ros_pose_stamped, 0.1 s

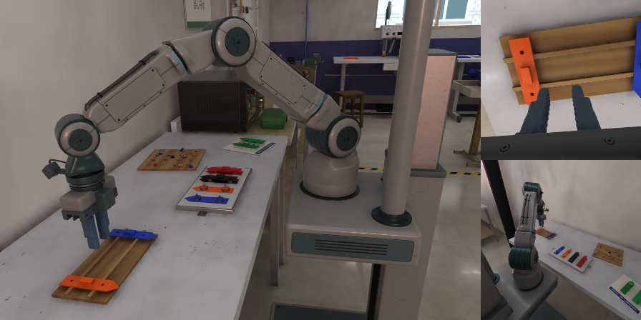R 542 378 92, 0 -1 -100, -7 -100 1, 26. Base. Camera 127 945 499, 18 -92 -36, -98 -18 -3
pose: {position: {x: 0.5424, y: 0.3781, z: 0.0918}, orientation: {x: 0.999, y: -0.037, z: -0.002, w: 0.003}}
gripper: {position: 0.0256}
base: {forward: 0.0000, left: 0.0000, turn_left: 0.000}

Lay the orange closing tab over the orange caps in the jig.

pose: {position: {x: 0.5532, y: 0.4181, z: 0.0866}, orientation: {x: 1.000, y: -0.015, z: -0.002, w: 0.003}}
